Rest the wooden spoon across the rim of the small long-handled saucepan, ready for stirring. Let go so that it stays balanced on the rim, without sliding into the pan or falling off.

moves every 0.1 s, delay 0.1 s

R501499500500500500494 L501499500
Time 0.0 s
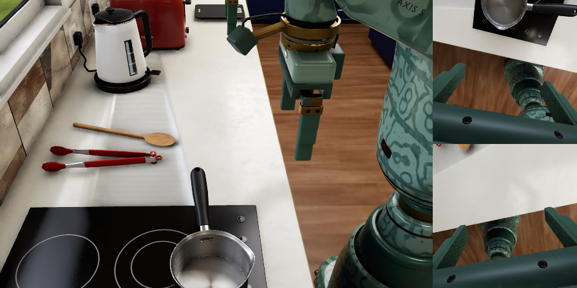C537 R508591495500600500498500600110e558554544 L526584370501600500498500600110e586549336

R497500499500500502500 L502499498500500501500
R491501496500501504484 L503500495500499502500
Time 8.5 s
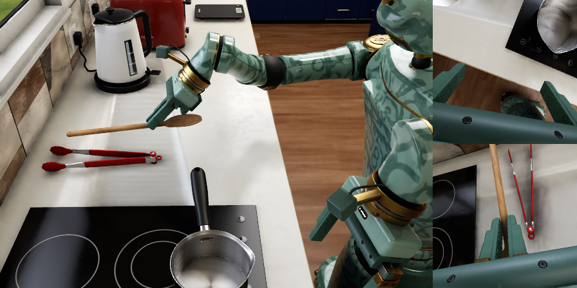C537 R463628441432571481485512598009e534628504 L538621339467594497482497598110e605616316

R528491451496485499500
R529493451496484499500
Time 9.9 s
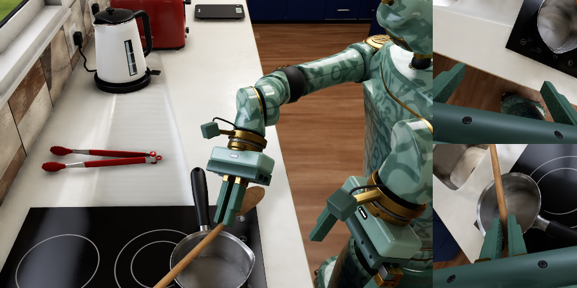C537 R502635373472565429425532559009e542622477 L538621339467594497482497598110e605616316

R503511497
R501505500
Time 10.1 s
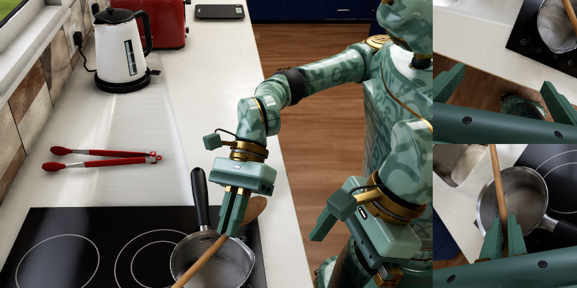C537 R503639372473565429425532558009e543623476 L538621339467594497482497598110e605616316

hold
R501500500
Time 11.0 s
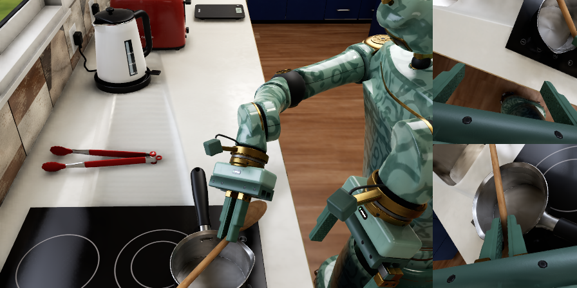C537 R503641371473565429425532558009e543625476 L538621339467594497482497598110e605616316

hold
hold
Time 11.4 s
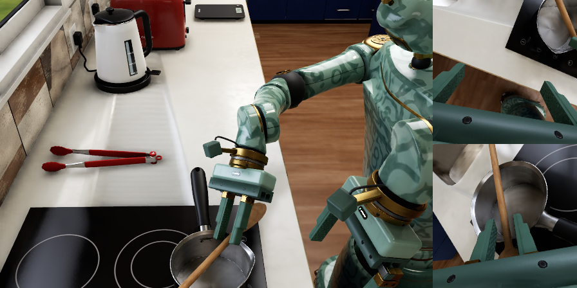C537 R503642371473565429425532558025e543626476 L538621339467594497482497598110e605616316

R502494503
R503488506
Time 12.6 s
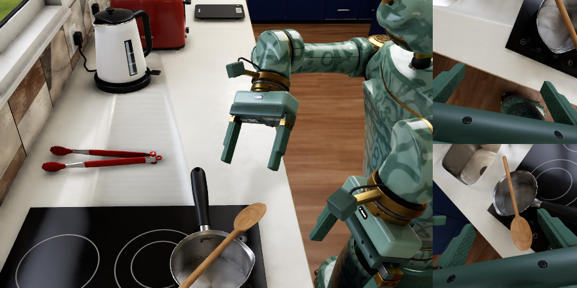C537 R513614390472564429425532558090e536613493 L538621339467594497482497598110e605616316

hold
hold
hold
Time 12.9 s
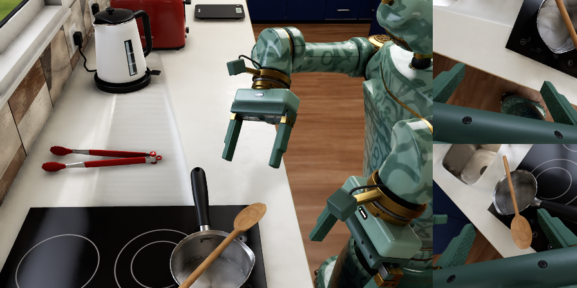C537 R513613391473565429425532558090e536612493 L538621339467594497482497598110e605616316

hold
hold
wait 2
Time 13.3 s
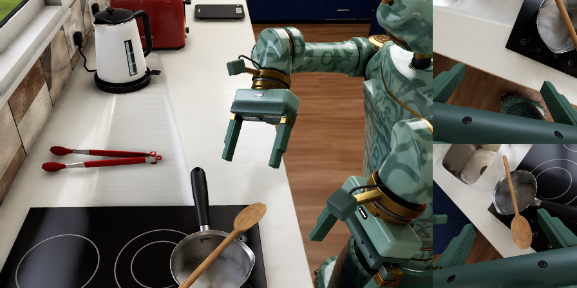C537 R513613391473565429425532558090e536612493 L538621339467594497482497598110e605616316

hold
hold
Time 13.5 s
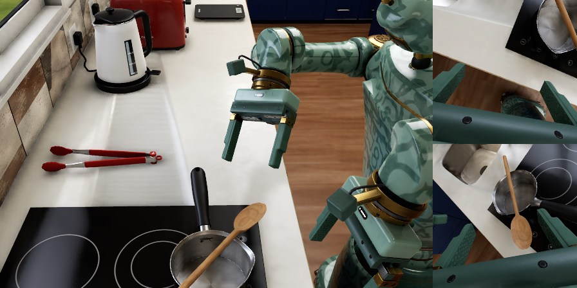C537 R513613391473565429425532558090e536612493 L538621339467594497482497598110e605616316

hold
hold
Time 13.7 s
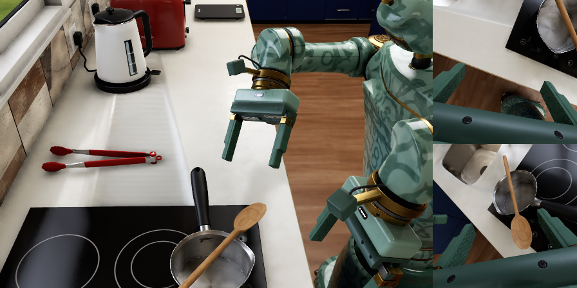C537 R513613391473565429425532558090e536613493 L538621339467594497482497598110e605616316

hold
hold
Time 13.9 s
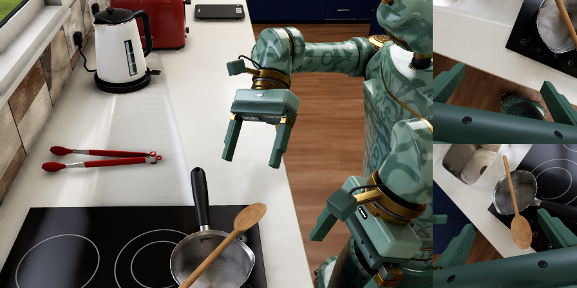C537 R513613391473565429425532558090e536613493 L538621339467594497482497598110e605616316

hold
hold
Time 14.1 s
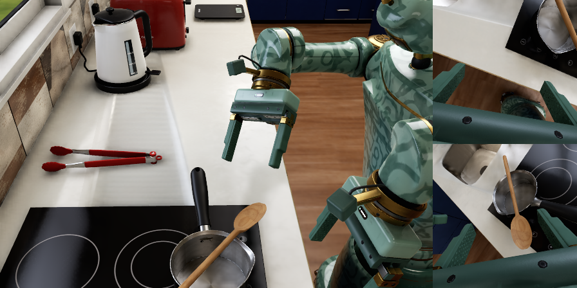C537 R513613391473565429425532558090e536613493 L538621339467594497482497598110e605616316

done
